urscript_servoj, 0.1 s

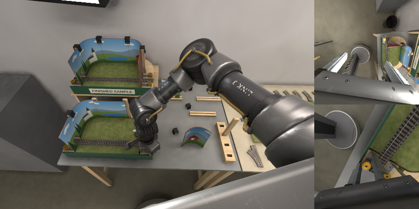R joints 83 -1 -127 100 -55 -13 -108, 395 -44 79, 0 0 -100, 89 46 0, 31. L joints 164 59 -134 135 -84 39 -150, 331 401 498, 0 -1 -100, 82 -57 0, 110. Torso joints 929. Base. Head -14 52. Camera 123 -18 768, 60 -15 -79, -24 -97 0
servoj([1.4516, -0.0159, -2.2131, 1.7509, -0.9539, -0.2207, -1.8859]) # right
rq_move(183) # right
servoj([2.8560, 1.0257, -2.3385, 2.3610, -1.4665, 0.6835, -2.6253]) # left
rq_move(0) # left
set_torso([0.929])
set_base([0.000, 0.000, 0.0000])
set_head([-0.2450, 0.9069])

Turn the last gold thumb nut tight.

servoj([1.4487, -0.0130, -2.2050, 1.7511, -0.9646, -0.2222, -2.2011]) # right
rq_move(255) # right
servoj([2.8566, 1.0250, -2.3384, 2.3597, -1.4672, 0.6848, -2.6265]) # left
set_base([0.000, 0.000, 0.0005])
